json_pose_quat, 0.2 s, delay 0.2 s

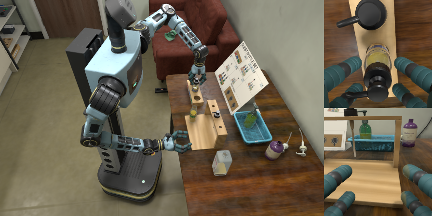R 398 -56 57, 90 44 -4, 44 -90 0, 58, tips 19 -37 131, 19 37 131, -19 37 131, -19 -37 131. L 384 362 121, 0 -2 -100, 98 21 0, 37, tips 19 26 131, 19 -27 131, -19 -27 131, -19 26 131. Base. Camera 426 -781 1132, -15 64 -75, 97 23 0
{"right": {"position": [0.398, -0.056, 0.057], "rotation": [0.156, -0.702, -0.164, -0.675], "gripper": 0.058, "thumb": [0.019, -0.037, 0.131], "index": [0.019, 0.037, 0.131], "middle": [-0.019, 0.037, 0.131], "ring": [-0.019, -0.037, 0.131]}, "left": {"position": [0.384, 0.362, 0.121], "rotation": [0.007, 0.627, 0.779, -0.006], "gripper": 0.037, "thumb": [0.019, 0.026, 0.131], "index": [0.019, -0.027, 0.131], "middle": [-0.019, -0.027, 0.131], "ring": [-0.019, 0.026, 0.131]}, "base": [0.000, 0.000, 0.000]}

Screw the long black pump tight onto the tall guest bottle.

{"right": {"position": [0.398, -0.055, 0.057], "thumb": [0.019, -0.038, 0.131], "middle": [-0.019, 0.038, 0.131], "ring": [-0.019, -0.038, 0.131]}, "left": {"position": [0.384, 0.362, 0.128], "gripper": 0.036, "index": [0.019, -0.026, 0.131], "middle": [-0.019, -0.026, 0.131]}}
